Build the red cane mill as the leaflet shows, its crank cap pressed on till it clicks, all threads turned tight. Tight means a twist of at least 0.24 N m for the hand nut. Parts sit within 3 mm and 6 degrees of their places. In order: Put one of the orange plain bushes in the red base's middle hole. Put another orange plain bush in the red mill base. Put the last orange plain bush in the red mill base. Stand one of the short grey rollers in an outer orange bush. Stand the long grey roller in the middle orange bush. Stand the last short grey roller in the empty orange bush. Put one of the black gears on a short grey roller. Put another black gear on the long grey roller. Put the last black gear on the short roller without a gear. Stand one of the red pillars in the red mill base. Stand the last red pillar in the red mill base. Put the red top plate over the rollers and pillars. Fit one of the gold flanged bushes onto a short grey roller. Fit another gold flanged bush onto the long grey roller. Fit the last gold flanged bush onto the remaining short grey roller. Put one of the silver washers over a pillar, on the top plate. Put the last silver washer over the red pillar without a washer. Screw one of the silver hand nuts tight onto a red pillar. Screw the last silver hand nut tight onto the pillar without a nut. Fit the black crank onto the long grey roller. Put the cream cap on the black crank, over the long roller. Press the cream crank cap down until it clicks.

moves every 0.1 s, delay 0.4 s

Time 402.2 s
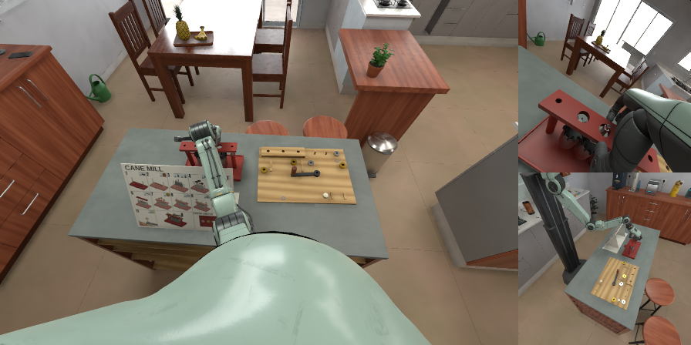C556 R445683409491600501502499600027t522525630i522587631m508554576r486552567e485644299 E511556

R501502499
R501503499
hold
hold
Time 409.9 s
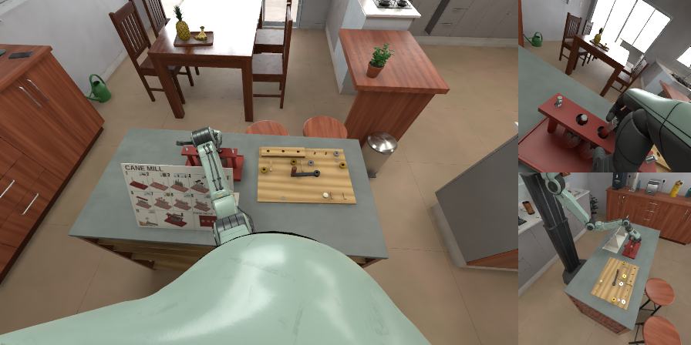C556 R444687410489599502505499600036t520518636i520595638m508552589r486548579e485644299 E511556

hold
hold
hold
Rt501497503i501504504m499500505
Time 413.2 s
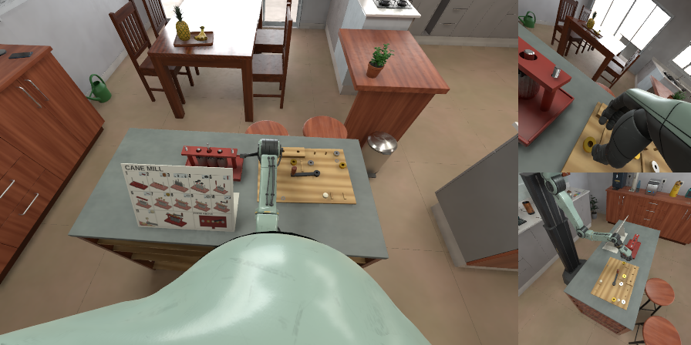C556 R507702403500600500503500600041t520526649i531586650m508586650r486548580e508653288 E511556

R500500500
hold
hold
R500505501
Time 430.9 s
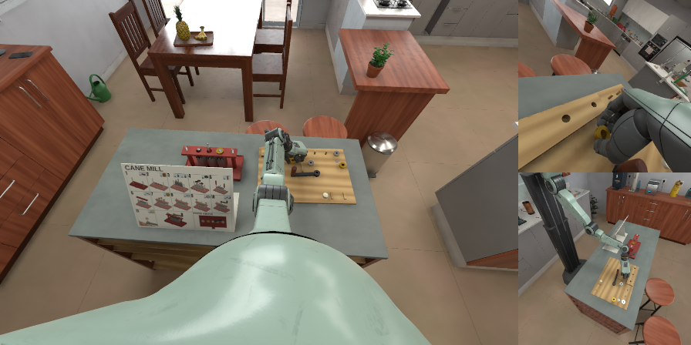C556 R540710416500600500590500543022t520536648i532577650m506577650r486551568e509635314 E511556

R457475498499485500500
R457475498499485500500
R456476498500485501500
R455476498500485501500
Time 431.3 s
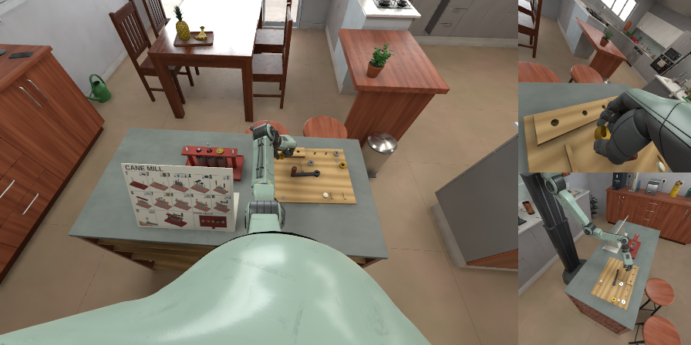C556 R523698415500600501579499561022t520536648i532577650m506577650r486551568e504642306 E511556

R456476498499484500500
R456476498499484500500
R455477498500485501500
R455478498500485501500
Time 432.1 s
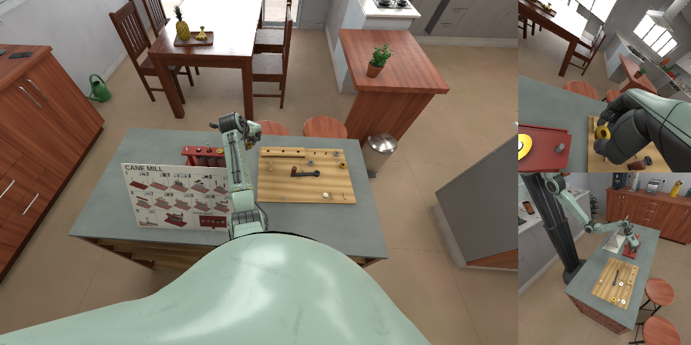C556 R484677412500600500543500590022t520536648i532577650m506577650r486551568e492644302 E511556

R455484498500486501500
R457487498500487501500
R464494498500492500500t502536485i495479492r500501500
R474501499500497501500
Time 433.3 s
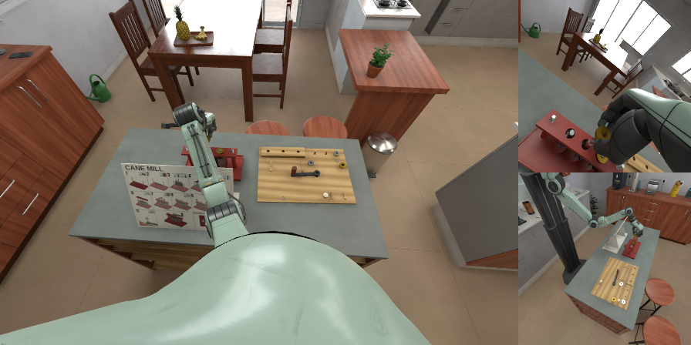C556 R443667410500600500504500600023t520535648i530577650m506577650r486552568e479638305 E511556

hold
hold
R499501499500500501500
R498502498t501536485m501480491
R499504499501500501500
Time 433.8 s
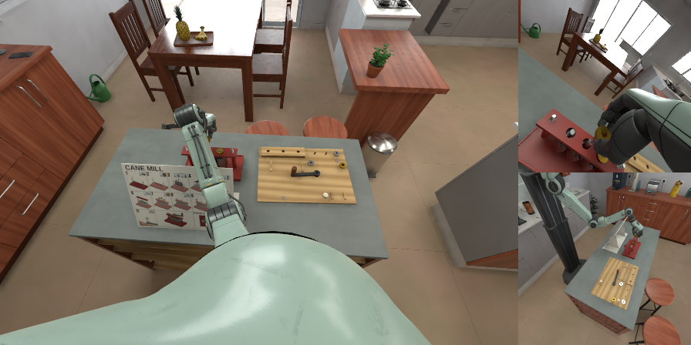C556 R443667409500600500505500600023t520535648i530577650m506577650r486552568e480639305 E511556

R500507500
R501514500
R500517500
R500513500
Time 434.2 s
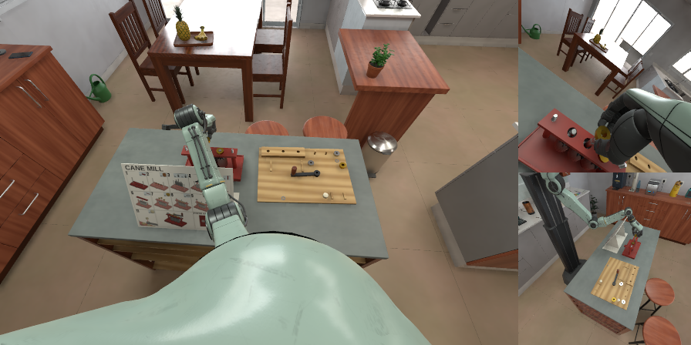C556 R443668409499600501504499600023t518535648i530577650m507578650r486552568e480639304 E511556

R500507500
R500504500
R500502500
hold
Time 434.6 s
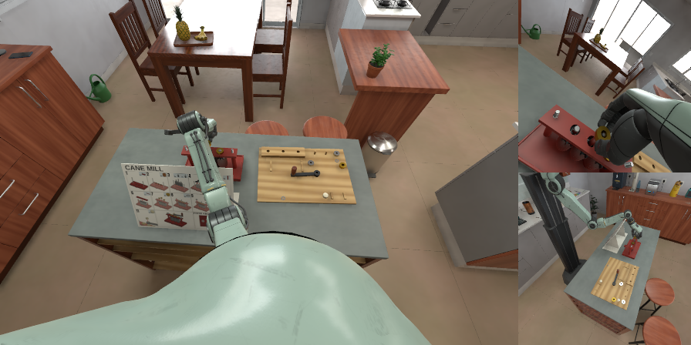C556 R443675409499600501505499600023t518535648i530577650m508578650r486552568e481641302 E511556

R499500499
R500500499
hold
hold
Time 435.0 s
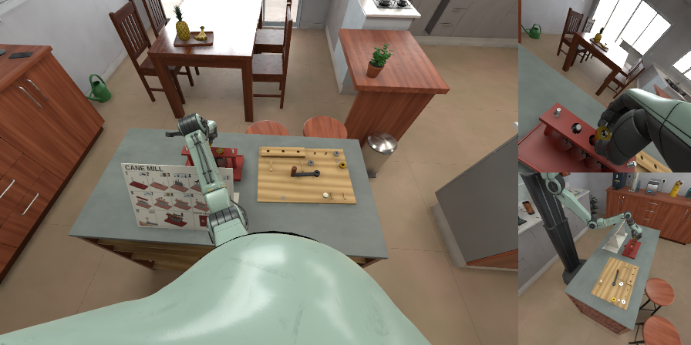C556 R443676409499600501505499600023t518535648i530577650m508578650r486552568e481641302 E511556

R501500500
hold
R500500501
R499502500
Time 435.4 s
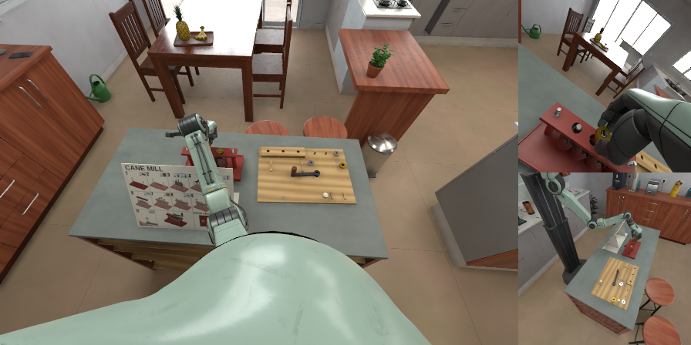C556 R443676409499600501504499600023t518535648i530577650m508578650r486552568e481641302 E511556

R500503499t504537485
hold
R500500500
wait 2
R500502500
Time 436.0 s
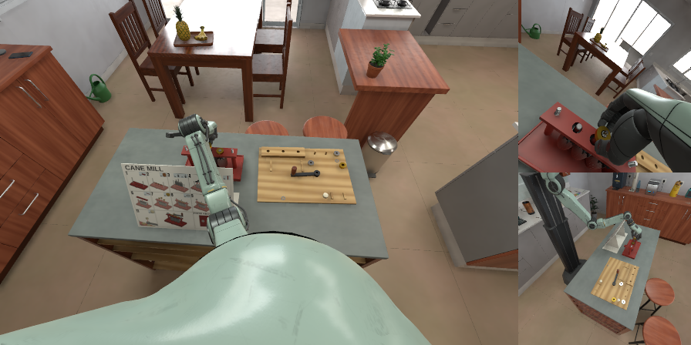C556 R443677409499600501504499600023t518535648i530577650m508578650r486552568e481641302 E511556

R500505500
R500509499
R500512499
R500510500
R500505500
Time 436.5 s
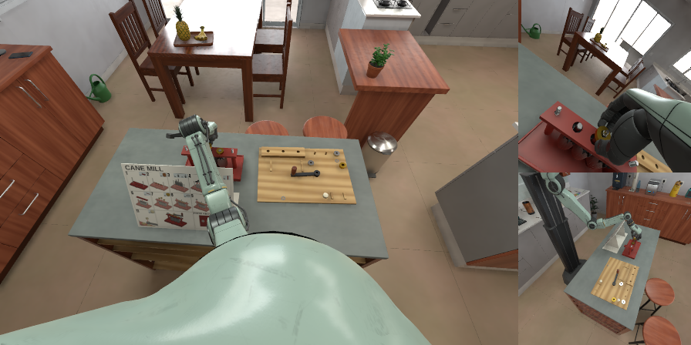C556 R443678409499600501504499600023t518535648i530577650m508578650r486552568e481641302 E511556

R500502500
R500502500
R499501500t505537485
R499500499
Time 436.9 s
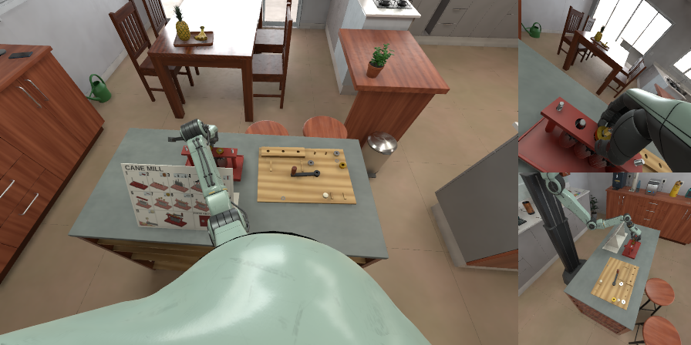C556 R443682409499600501504499600023t518535648i530577650m508578650r486552568e481642301 E511556

R500500499
R501500499
hold
R501500500
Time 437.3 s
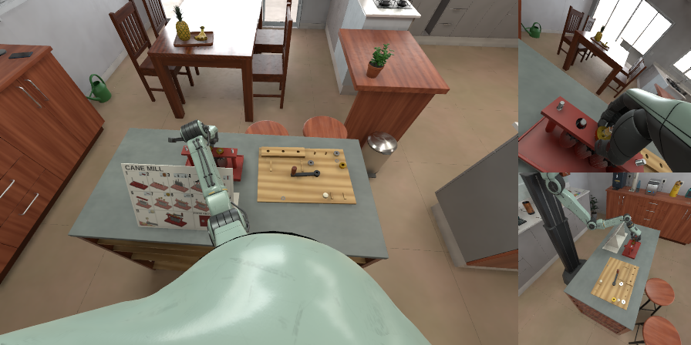C556 R443683409499600501505499600023t518535648i530577650m508578650r486552568e481642301 E511556

R500500501
R499501501499500500500
R499502500
R500503499
R500504499
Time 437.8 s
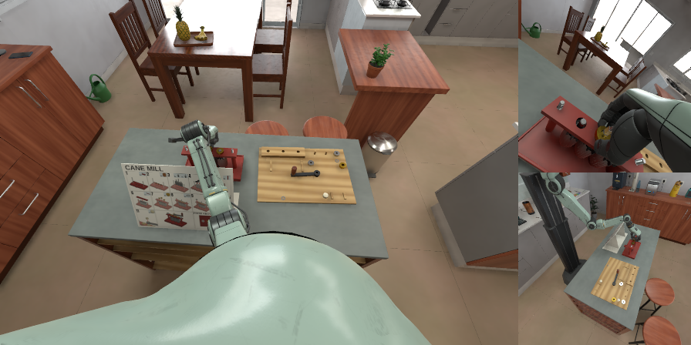C556 R443683409499600501504499600023t519535648i530577650m508577650r486552568e481642301 E511556

hold
hold
R500500500
R500496500
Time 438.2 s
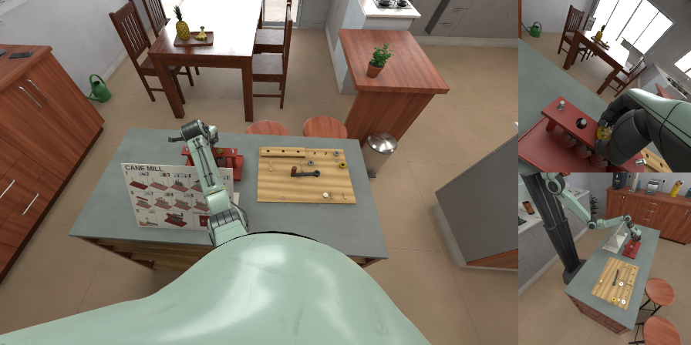C556 R443683409498600500504500600023t519535648i530577650m508577650r486552568e481642301 E511556

R500495500
R500495500
hold
R500498500
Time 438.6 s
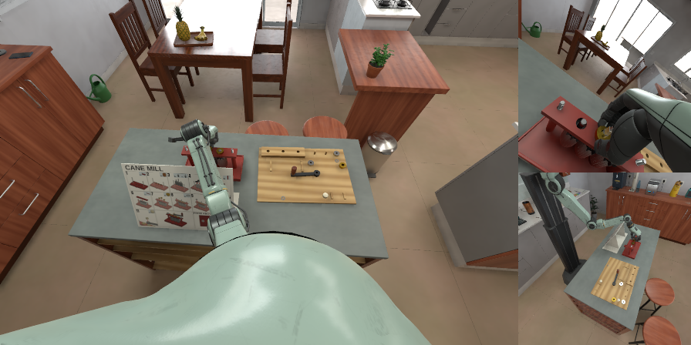C556 R443683409499600500504500600023t519535648i530577650m508577650r486552568e481642301 E511556

R500499500
hold
hold
R501500501501500500500
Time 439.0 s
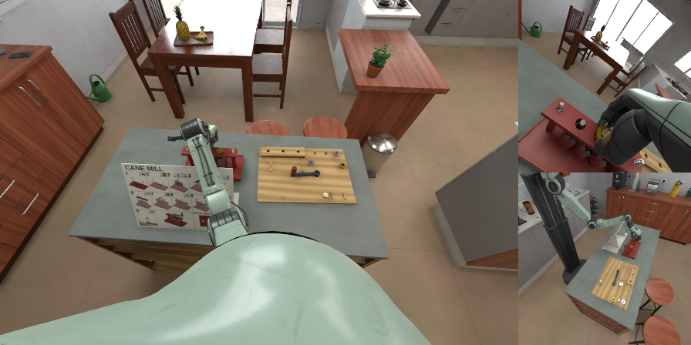C556 R443681409499600500504500600023t519535648i530577650m508577650r486552568e481642302 E511556

R501501501502500500500
R500502501
R500503501
R500503501
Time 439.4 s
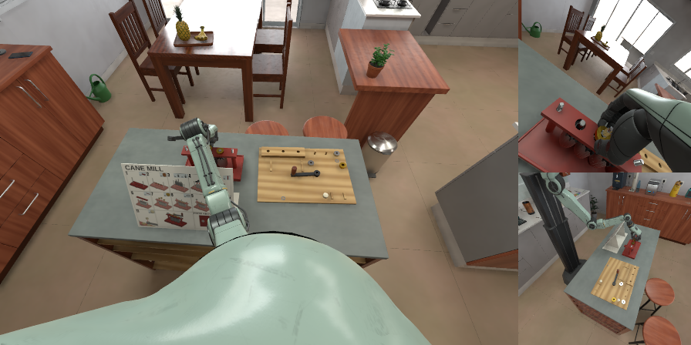C556 R443681409499600500504500600023t519535648i530577650m508577650r486552568e481642301 E511556

R500502501
R499501500
hold
R500500499
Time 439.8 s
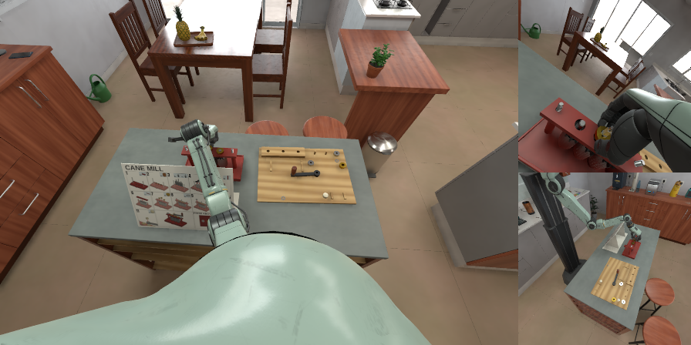C556 R443682410499600502504498600023t519535648i530577650m508577650r486552568e481642301 E511556

R501500499
R501500500
R501500501
hold
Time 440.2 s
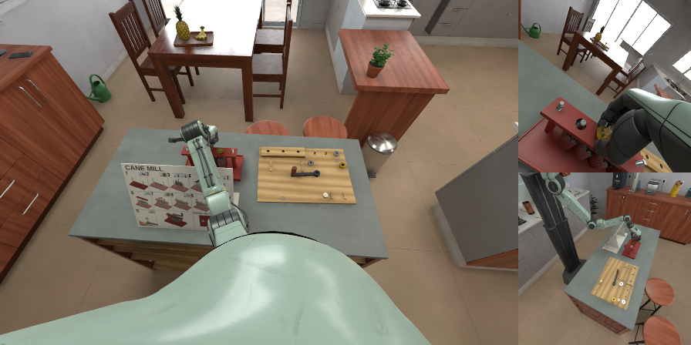C556 R443683409499600502505498600023t519535648i530577650m508577650r486552568e481642301 E511556

R500500501
R499501501
R500502500
R500502500
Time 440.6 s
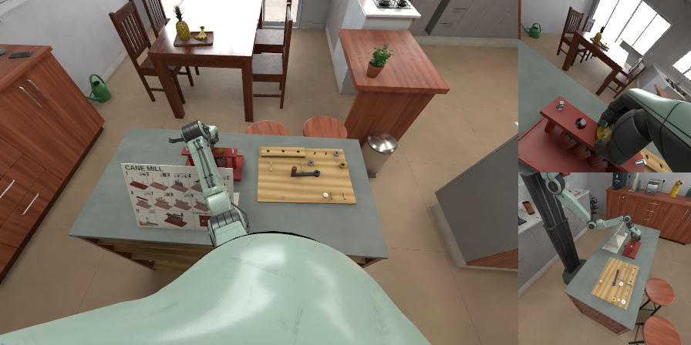C556 R443683409499600502504498600023t519535648i530577650m508577650r486552568e482642301 E511556

R500501500
hold
hold
Rt502519494i499489497m500490496
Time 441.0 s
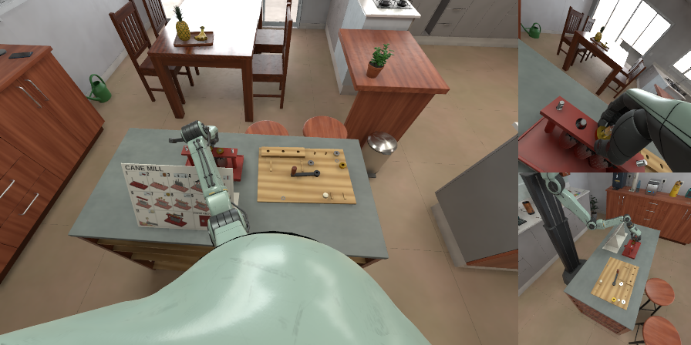C556 R443684410499600502504498600023t519535648i530577650m508577650r486552568e481642301 E511556

Rt500501500i500499500m500499500
Rt500499500i500501500m500501500
hold
Ri499501500m500501500
Rt500500499i499501500m500502500
Rt500496500i499505500m500506500r500500501
